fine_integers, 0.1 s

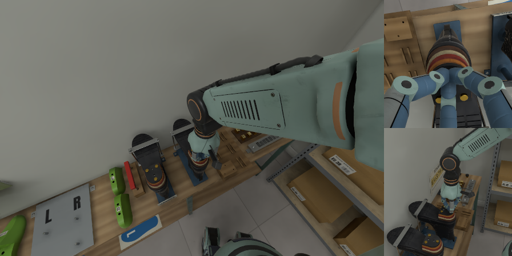R 282 219 1044, 0 0 -100, 5 100 0, 0, tips 0 -5 147, 5 4 147, -6 4 146. Base. Camera 45 220 1520, 59 9 -80, 14 -99 0
28249,21924,104370,-803,-31405,-49,0,0,-482,14662,502,389,14671,-558,379,14643,0,0,0

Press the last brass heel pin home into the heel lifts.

28253,21930,103280,-794,-31383,-16,5035,0,2739,12225,-3144,-1826,10895,3105,-1821,10880,3,13,1
